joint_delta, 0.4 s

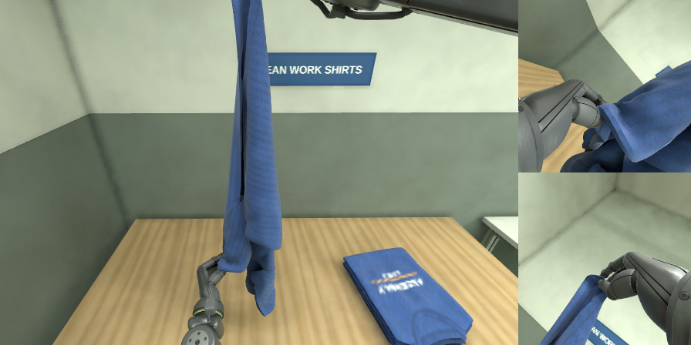R joints 138 26 -101 85 -138 34 -98, 601 12 902, 81 39 -43, 39 19 90, 0, tips 16 44 100, 19 55 107, 3 45 102, -10 44 102, -24 45 92. L joints 8 12 -32 99 110 34 -5, 585 81 345, 80 -59 11, -59 -80 0, 0, tips 13 -36 104, 19 -43 106, 3 -41 105, -10 -39 102, -23 -39 92. Torso joints 931. Base. Head 0 29. Camera 145 0 829, 88 0 -48, 0 -100 0

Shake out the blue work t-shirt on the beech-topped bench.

R513518491511527508484500t503526480i497470486m501495497r500500500l500500500 L518595491554668473398501t507459470i495527484m501513492r500500500l500500500 B500500500 E500500
